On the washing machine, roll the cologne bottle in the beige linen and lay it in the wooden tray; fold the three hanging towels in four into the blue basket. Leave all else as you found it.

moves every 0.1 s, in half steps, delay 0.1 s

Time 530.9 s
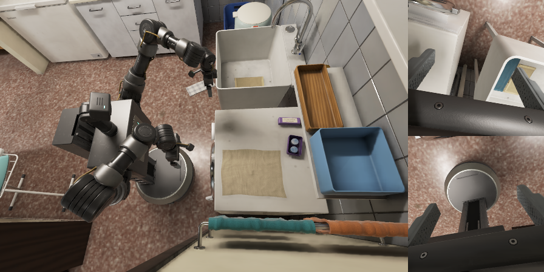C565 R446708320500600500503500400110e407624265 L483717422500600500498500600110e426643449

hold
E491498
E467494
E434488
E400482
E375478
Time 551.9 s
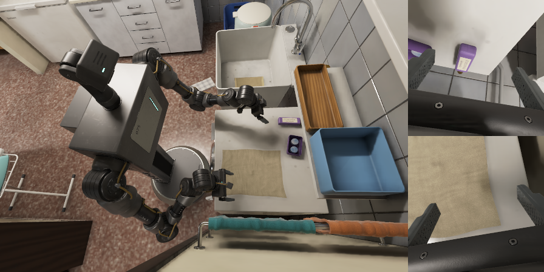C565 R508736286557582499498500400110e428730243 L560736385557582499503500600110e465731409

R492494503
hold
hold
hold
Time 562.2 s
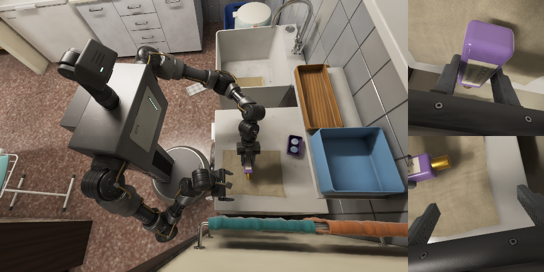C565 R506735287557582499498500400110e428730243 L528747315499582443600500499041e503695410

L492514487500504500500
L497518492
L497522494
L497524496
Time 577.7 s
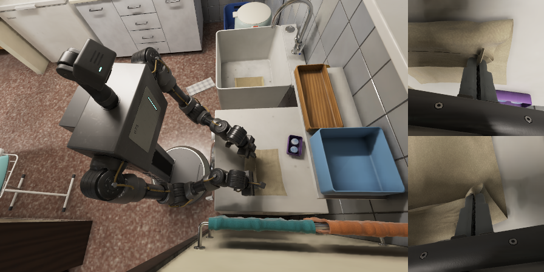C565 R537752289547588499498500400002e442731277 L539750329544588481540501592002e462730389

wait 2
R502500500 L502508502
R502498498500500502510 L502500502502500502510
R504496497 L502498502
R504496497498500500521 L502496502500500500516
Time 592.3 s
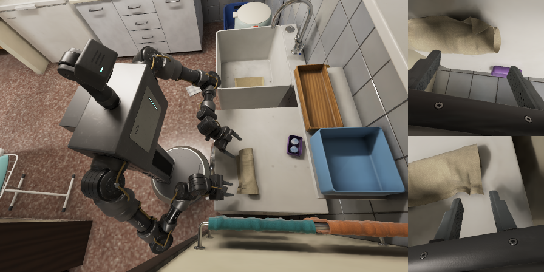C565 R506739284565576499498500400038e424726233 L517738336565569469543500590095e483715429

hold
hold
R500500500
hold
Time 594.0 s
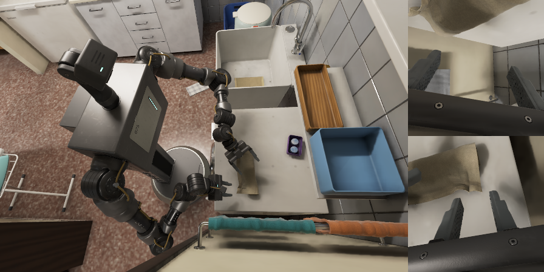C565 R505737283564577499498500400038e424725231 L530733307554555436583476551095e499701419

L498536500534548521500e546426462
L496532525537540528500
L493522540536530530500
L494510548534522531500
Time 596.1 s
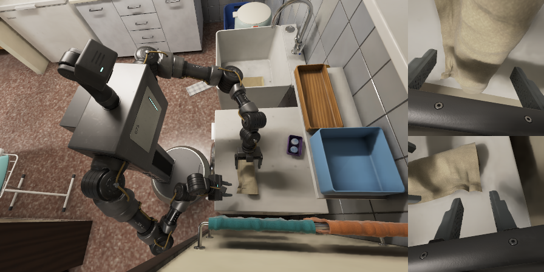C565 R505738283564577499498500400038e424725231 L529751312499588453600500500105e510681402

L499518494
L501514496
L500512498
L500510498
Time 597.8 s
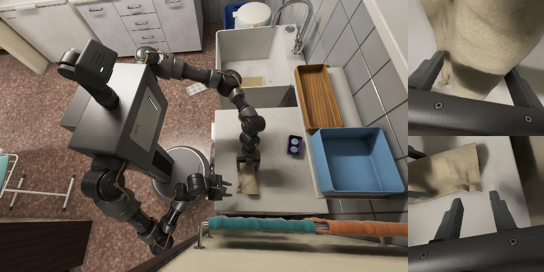C565 R505738283564577499498500400038e424725231 L529756311499588453600500500086e509684400

hold
hold
L500500500500500500494
hold
L498500500500500500493
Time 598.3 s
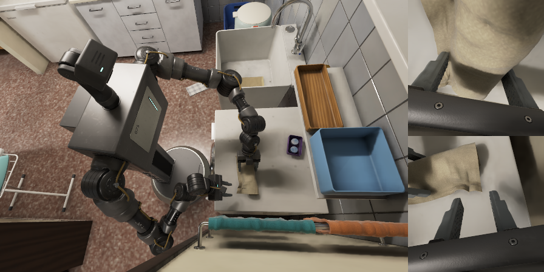C565 R505738283564577499498500400038e424725231 L529756311499588453600500500074e509684400

hold
hold
hold
L500500500500500500494
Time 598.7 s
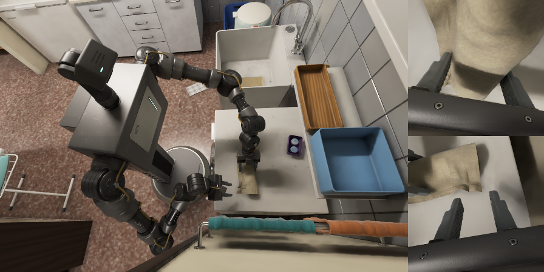C565 R505738283564577499498500400038e424725231 L529756311499588453600500500067e509684400

hold
L500500500500500500494
hold
hold
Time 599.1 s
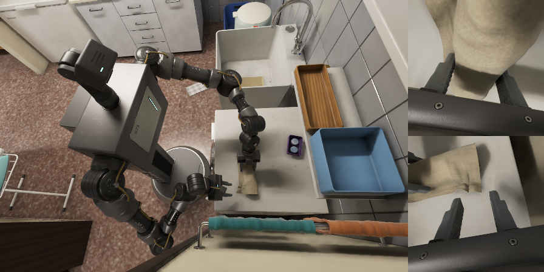C565 R505738283564577499498500400038e424725231 L529756311499588453600500500055e509684400

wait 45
L500500500500500500494
hold
hold
L500500500500500500494
hold
L500500500500500498497
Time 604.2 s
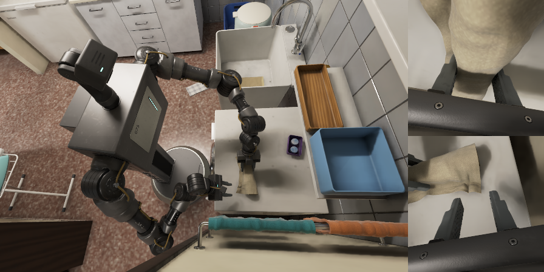C565 R505738283564577499498500400038e424725231 L529756311499588453600500500044e509684400

hold
hold
hold
L500500500500500500494
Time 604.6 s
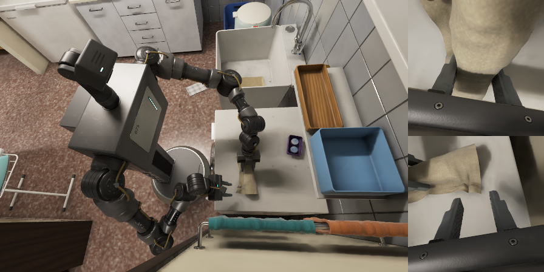C565 R504738283564577499498500400038e424725231 L529756311500588453600500500044e509684400

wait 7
L500494502
L500490502
L502480502
L500472502
L501462504
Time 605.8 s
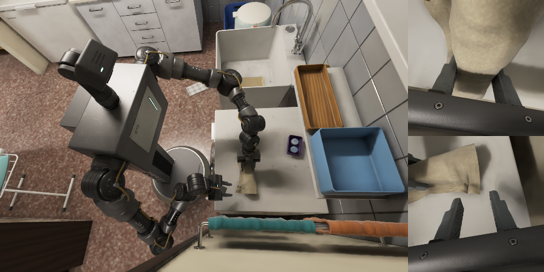C565 R505738283564577499498500400038e424725231 L529755311500588453600500500044e509683400

L501458504
L503454506
L503454506e513466506
L504454510e512466510
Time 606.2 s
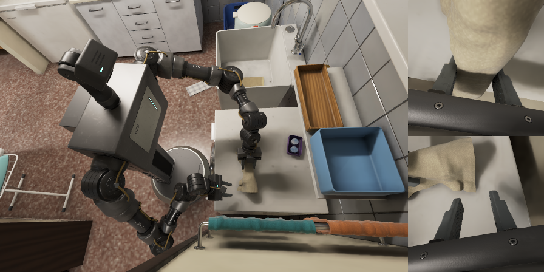C565 R505738283564577499498500400038e424725231 L529747312500588453600500500044e511680402

L505454515
L508450525500502498500
L510448537499502496500
L514442544499502494500
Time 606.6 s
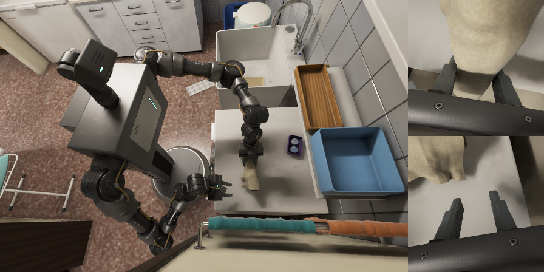C565 R505738283564577499498500400038e424725231 L531738314500588453600499499044e513674405

L515440552501500494500
L518436556501500492500
L518436560501500492500
L521434563498502490500
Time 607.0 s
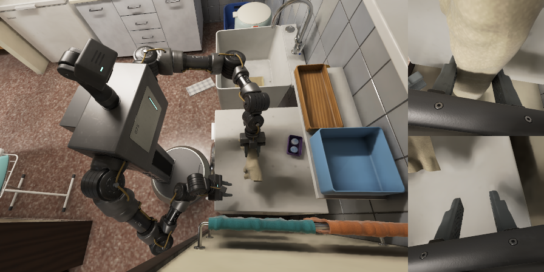C565 R505738283564577499498500400038e424725231 L534727324504588453600495499044e514667414

L521434563500502490500
L523432563500502490500e498440559
L524434559501502492500e496430558
L524434555499500492500
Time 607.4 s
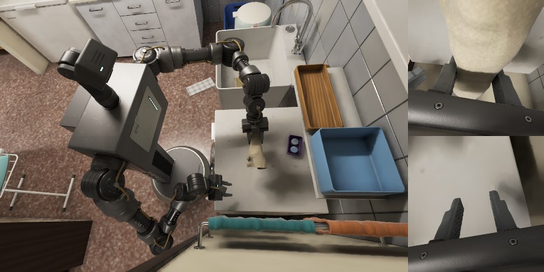C565 R505738283564577499498500400038e424725231 L538715336510588453599488498044e514659426

L523434549499500492500
L524432545501500492500
L526430542501500492500e490440534
L527428540500500490500e487434533
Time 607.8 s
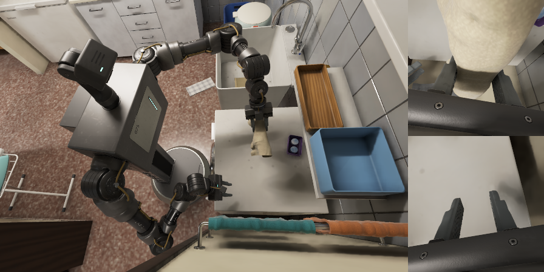C565 R505738283564577499498500400038e424725231 L542702346514587453598482498044e512649435

L527424538500500490500e485430531
L529424540500500490500e483434529
L531422537498500490500e482438525
L533424537498500490500
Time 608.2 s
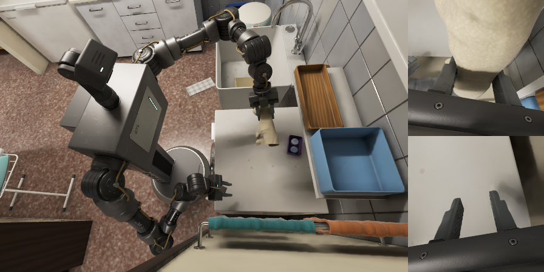C565 R504738283564577499498500400038e424725231 L548688353520586453597476498044e510636441

L534426535500500490500
L536432532500500490500e484452513
L536438530500500490500e483450509
L535446526e487462506
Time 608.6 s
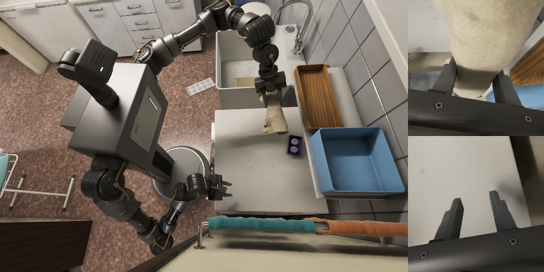C565 R505738283564577499498500400038e424725231 L555674360526584452595470498044e507627445

L537454524499500494500e493472497
L540464521
L544470519499500496500
L547472516499498496500
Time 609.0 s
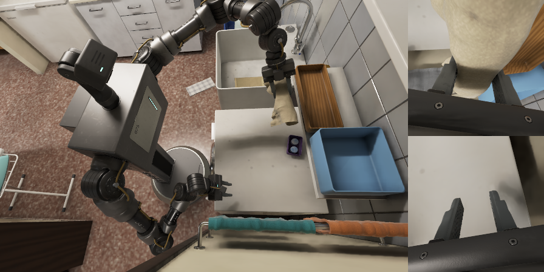C565 R504737283564577499498500400038e424725231 L562665365529583452594466497044e505620445

L547472516501498496500
L550474518501500496500
L549478516
L553482513499500496500
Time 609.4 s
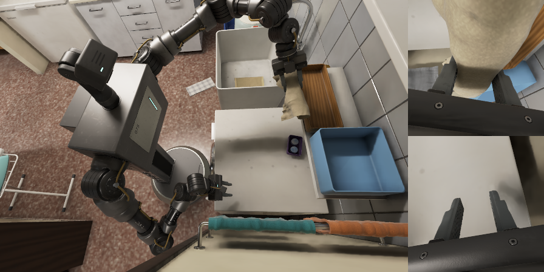C565 R505738283564577499498500400038e424725231 L571660368531582452593464498044e505617441

L553484511
L552488509
L550492506
L551498501
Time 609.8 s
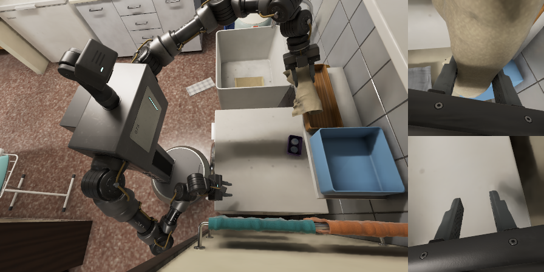C565 R505738283564577499498500400038e424725231 L581657371532582452593463498044e507614434

L551506501
L555512501
L557518500500498500500e516506392
L555518499e515518386
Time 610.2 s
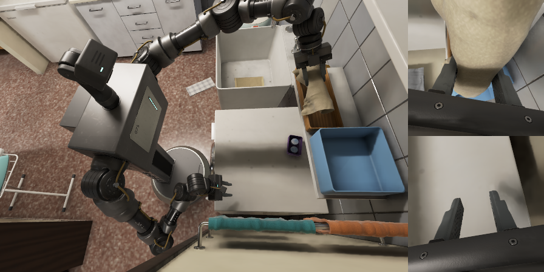C565 R505738283564577499498500400038e424725231 L591658371531582452593463498044e510613420

L548516498
L536510500
L525506502
L513504504500500498500
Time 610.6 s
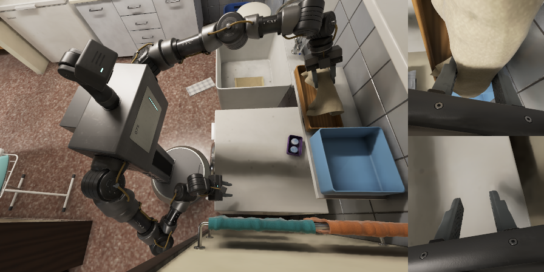C565 R505738283564577499498500400038e424725231 L601661371531582452593463498044e512618402

hold
L500498500
hold
hold
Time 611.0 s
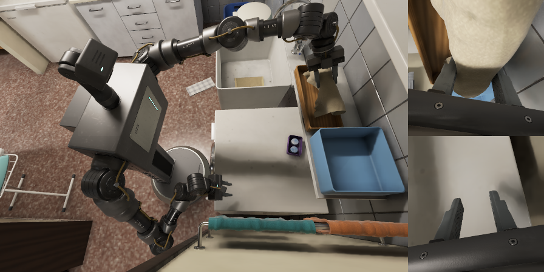C565 R505738283564577499498500400038e424725231 L603662371532582452593462498044e513619401

hold
hold
hold
hold
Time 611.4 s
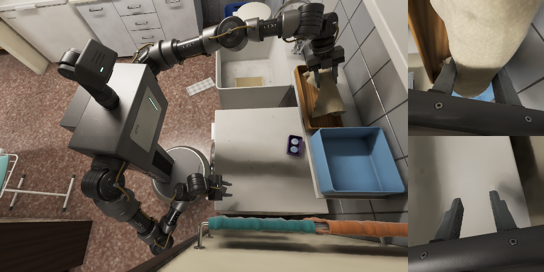C565 R505738283564577499498500400038e424725231 L602662371532582452593462498044e513619401

hold
hold
hold
L500502500
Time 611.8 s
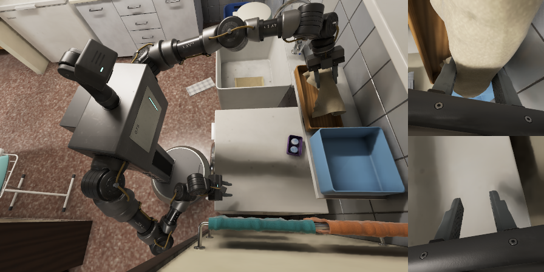C565 R505738283564577499498500400038e424725231 L602662371532582452593462498044e513619401

L500508500
L500518500
L500524500
L500528500
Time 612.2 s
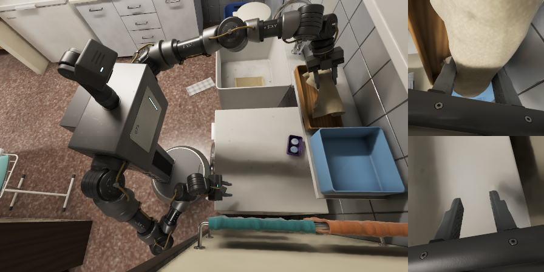C565 R505738283564577499498500400038e424725231 L603664371532582452593462498044e513620401

L500530500
L500528500
L500524498e503516495
L498520498
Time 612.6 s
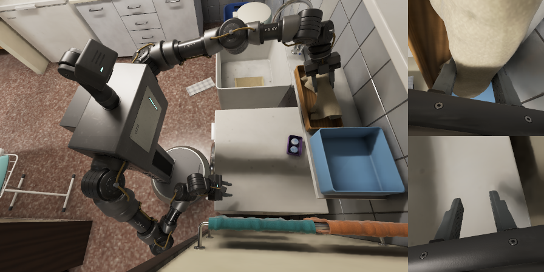C565 R505738283564577499498500400038e424725231 L603670371532582452593462498044e514623402

L496516499
L494514501
L490512502
L488514502
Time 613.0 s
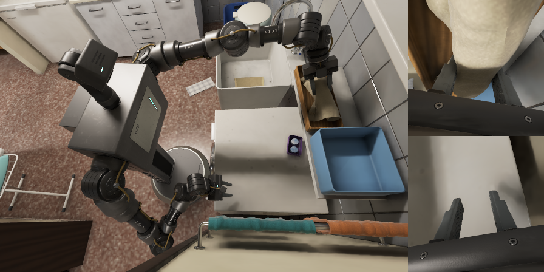C565 R505738283564577499498500400038e424725231 L602673371532582452593462498044e514625402

L486512500
L486512500
L488508500e502504524
L490504500e501502530
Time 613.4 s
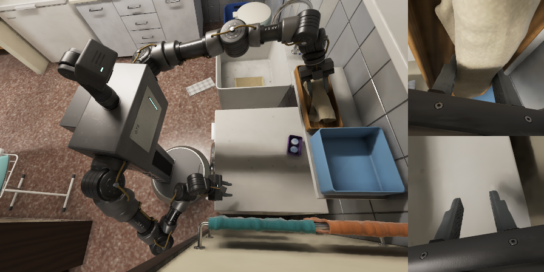C565 R505738283564577499498500400038e424725231 L600676371532582452593462498044e515626404

L492502501e499500531
Le499500518
hold
hold
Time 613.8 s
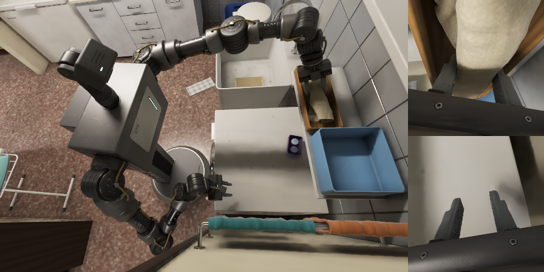C565 R505738283564577499498500400038e424725231 L599677371532582452593462498044e515626409

hold
hold
L500498500500500500506
L502498500
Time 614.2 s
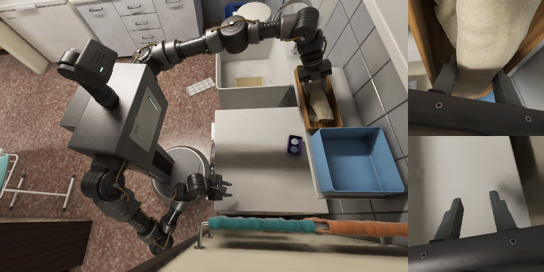C565 R505738283564577499498500400038e424725231 L599677371532582452593462498044e515626409

L502498500500500500518
L502498500
L502498500
hold
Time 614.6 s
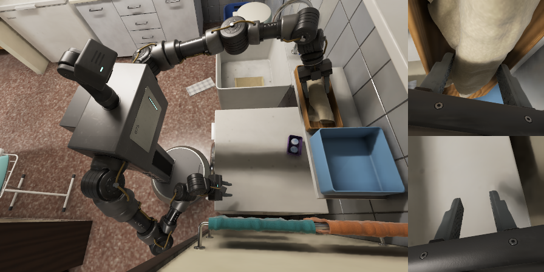C565 R505738283564577499498500400038e424725231 L599677371532582452593462498062e515626407

hold
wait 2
L498496502
L497490507
L496480511
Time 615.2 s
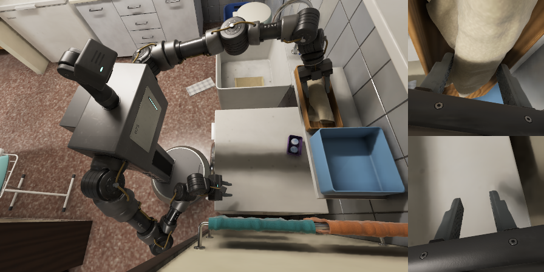C565 R505738283564577499498500400038e424725231 L600676371532582452593462498062e515626407

L494472513
L493466517e493478519
L489462520e491474532
L487462520e490472538
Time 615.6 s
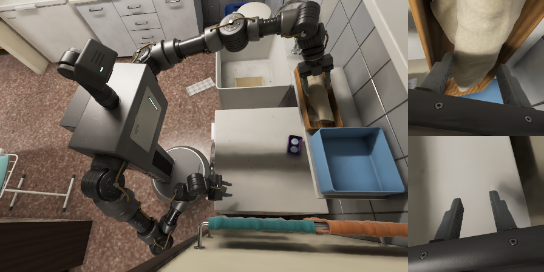C565 R505738283564577499498500400038e424725231 L599672373532582452593462498062e514623409

L487460518e490472536
L486466515e489474532
L483470509500500500497
L476476504
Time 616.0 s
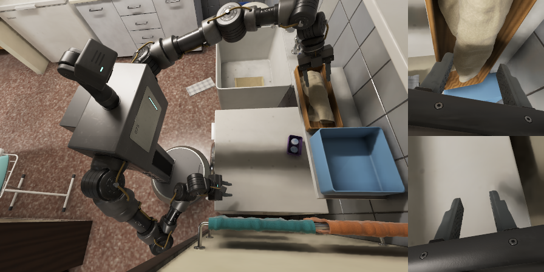C565 R504738283564577499498500400038e424725231 L596665377532582452593462498062e512618416

L468478502497502496495
L453480500497502492500
L441478502496502489500
L431476500496502487500
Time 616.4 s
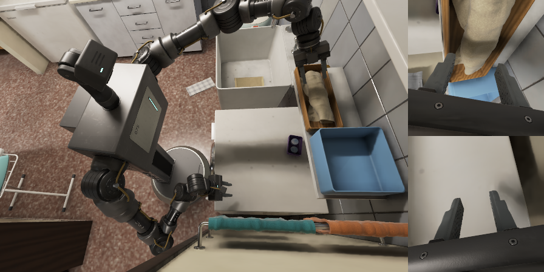C565 R505738283564577499498500400038e424725231 L591660377534581451592460498057e509617429

L427476498493504485495
L430482494494504487500
L438486494494504487500
L453490496496504490500
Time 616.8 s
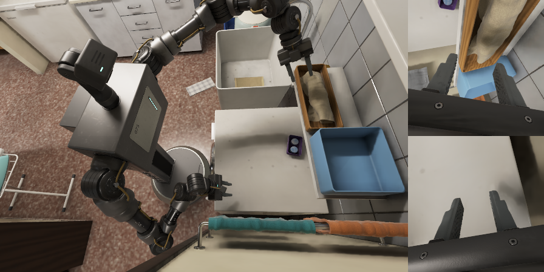C565 R504737283564577499498500400038e424725231 L577656377541575448587451498052e503622449

L465496498497502494500
L481498497
L493500497498502500497
L500500498500502500500
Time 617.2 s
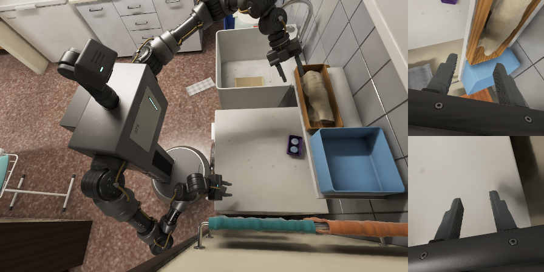C565 R504737283564577499498500400038e424725231 L570655377544572446585447499052e500625456

hold
hold
hold
hold
hold
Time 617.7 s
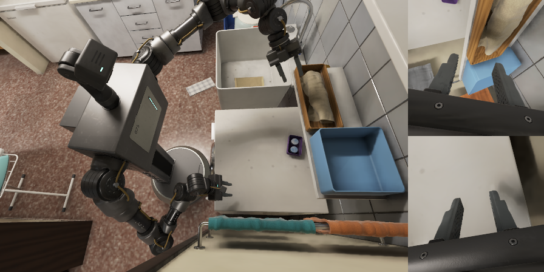C565 R504738283564577499498500400038e424725231 L570655377544572446585447498049e500625456

E494499
E475497
E445492
E412488
E381483
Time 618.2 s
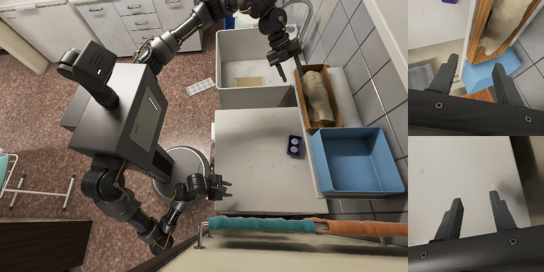C565 R505738283564577499498500400038e424725231 L570655377544572446585447498049e500625456

E358480
E343477
E339477
E346478
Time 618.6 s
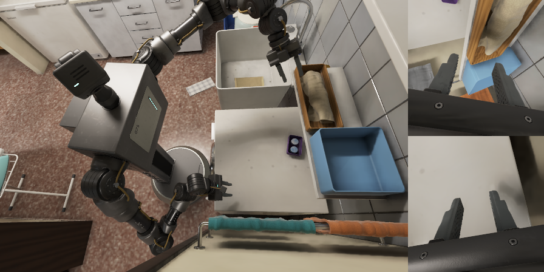C565 R505738283564577499498500400038e424725231 L570655377544572446585447498049e500625456

E362480
E387484
E419488
hold
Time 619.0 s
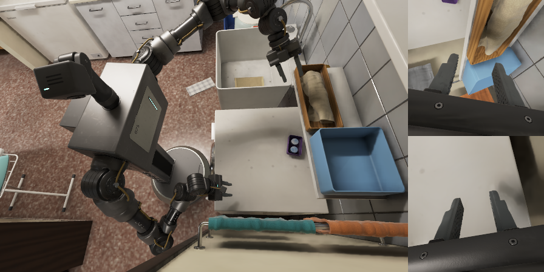C565 R504738283564577499498500400038e424725231 L570655377544572446585447498049e500625456

hold
hold
hold
hold
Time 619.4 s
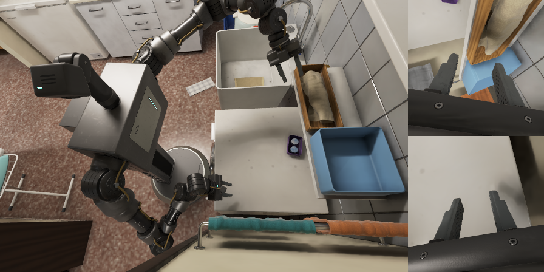C565 R505738283564577499498500400038e424725231 L570655377544572446585447498049e500625456

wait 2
E502500
E516501
E541501
E571502
E602503
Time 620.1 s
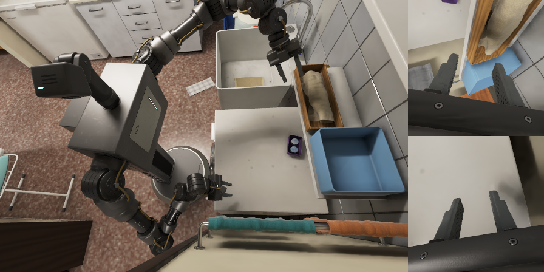C565 R504738283564577499498500400038e424725231 L570655377544572446585447498049e500625456

E629504
E650505
E664505
E670505
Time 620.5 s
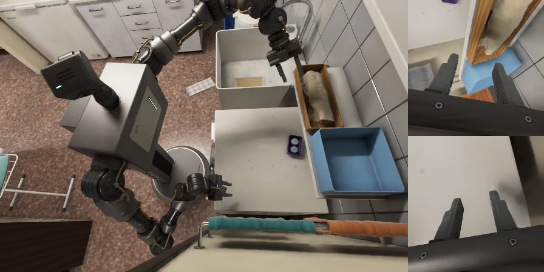C565 R505738283564577499498500400038e424725231 L570655377544572446585447498049e500625456

E668505
E658505
E640504
E615503
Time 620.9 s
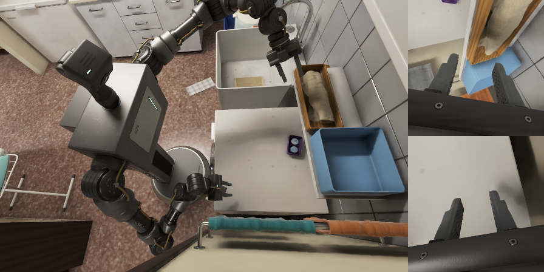C565 R505738283564577499498500400038e424725231 L570655377544572446585447498049e500625456

E584502
E551502
hold
hold
